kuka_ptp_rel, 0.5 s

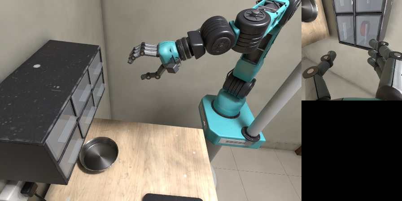R joints -50 12 96 43 19 14, 506 267 398, 85 0 -52, 52 2 85, 58, tips 0 -37 122, 19 36 123, 0 36 123, -19 36 123. Camera 477 708 679, -3 -73 -68, -99 -5 10

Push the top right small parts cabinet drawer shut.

PTP_REL {A1 -0.69, A2 -0.56, A3 0.74, A4 0.56, A5 0.01, A6 0.30}
GRIP(100.1)
SET_thumb({thumb_x 0.0, thumb_y -16.1, thumb_z 0.4})
SET_index({index_x 0.0, index_y 17.8, index_z 0.4})
SET_middle({middle_x 0.0, middle_y 16.8, middle_z 0.4})
SET_ring({ring_x 0.0, ring_y 16.6, ring_z 0.4})
